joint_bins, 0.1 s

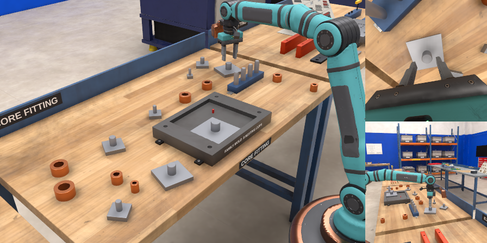R joints 15 19 78 0 83 8, 827 -205 936, 0 0 -100, 39 92 0, 50. Camera -150 1231 1619, 57 -64 -51, -75 -66 -2

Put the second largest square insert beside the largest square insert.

128 128 130 128 125 128 115
